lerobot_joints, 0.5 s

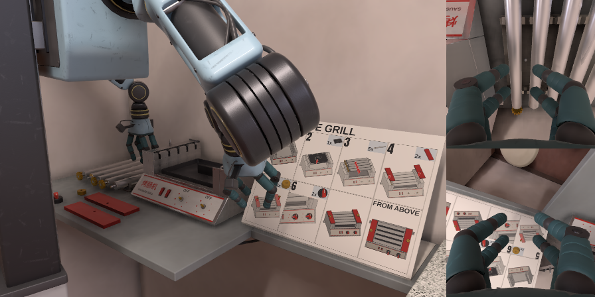R joints -3 57 -50 137 9 -68 -55, 323 -157 142, 44 14 -89, -53 84 -13, 36, tips 19 -26 131, 19 26 131, -19 26 131, -19 -26 131. L joints 32 85 -73 101 74 -51 -55, 333 451 94, 0 0 -100, -23 97 0, 30, tips 19 23 131, 19 -23 131, -19 -23 131, -19 23 131. Torso joints 903. Base. Camera -187 -763 445, 56 79 -24, 82 -58 -1
{"right_j1.pos": -3.1, "right_j2.pos": 57.0, "right_j3.pos": -50.0, "right_j4.pos": 136.7, "right_j5.pos": 8.6, "right_j6.pos": -67.9, "right_j7.pos": -55.1, "right_grip.pos": 32, "right_thumb_x.pos": 18.6, "right_thumb_y.pos": -25.8, "right_thumb_z.pos": 131.2, "right_index_x.pos": 18.6, "right_index_y.pos": 26.1, "right_index_z.pos": 131.3, "right_middle_x.pos": -18.6, "right_middle_y.pos": 26.1, "right_middle_z.pos": 131.3, "right_ring_x.pos": -18.6, "right_ring_y.pos": -25.8, "right_ring_z.pos": 131.2, "left_j1.pos": 31.8, "left_j2.pos": 84.9, "left_j3.pos": -73.0, "left_j4.pos": 101.4, "left_j5.pos": 74.4, "left_j6.pos": -50.8, "left_j7.pos": -55.3, "left_grip.pos": 27, "left_thumb_x.pos": 18.6, "left_thumb_y.pos": 23.2, "left_thumb_z.pos": 130.6, "left_index_x.pos": 18.6, "left_index_y.pos": -22.9, "left_index_z.pos": 130.9, "left_middle_x.pos": -18.6, "left_middle_y.pos": -22.8, "left_middle_z.pos": 130.9, "left_ring_x.pos": -18.6, "left_ring_y.pos": 22.5, "left_ring_z.pos": 130.8, "t1.pos": 902.9, "forward.pos": 0.0, "left.pos": 0.0, "turn_left.pos": 0.0}

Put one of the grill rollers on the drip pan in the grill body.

{"right_j1.pos": -3.1, "right_j2.pos": 57.0, "right_j3.pos": -50.0, "right_j4.pos": 136.7, "right_j5.pos": 8.6, "right_j6.pos": -67.8, "right_j7.pos": -55.1, "right_grip.pos": 32, "right_thumb_x.pos": 18.6, "right_thumb_y.pos": -26.1, "right_thumb_z.pos": 131.4, "right_index_x.pos": 18.6, "right_index_y.pos": 26.4, "right_index_z.pos": 131.5, "right_middle_x.pos": -18.6, "right_middle_y.pos": 26.4, "right_middle_z.pos": 131.5, "right_ring_x.pos": -18.6, "right_ring_y.pos": -26.1, "right_ring_z.pos": 131.5, "left_j1.pos": 31.5, "left_j2.pos": 84.4, "left_j3.pos": -73.2, "left_j4.pos": 100.9, "left_j5.pos": 74.1, "left_j6.pos": -50.8, "left_j7.pos": -54.3, "left_grip.pos": 27, "left_thumb_x.pos": 18.6, "left_thumb_y.pos": 23.2, "left_thumb_z.pos": 130.6, "left_index_x.pos": 18.6, "left_index_y.pos": -22.9, "left_index_z.pos": 130.9, "left_middle_x.pos": -18.6, "left_middle_y.pos": -22.9, "left_middle_z.pos": 130.8, "left_ring_x.pos": -18.6, "left_ring_y.pos": 22.6, "left_ring_z.pos": 130.8, "t1.pos": 902.9, "forward.pos": 0.0, "left.pos": 0.0, "turn_left.pos": 0.0}
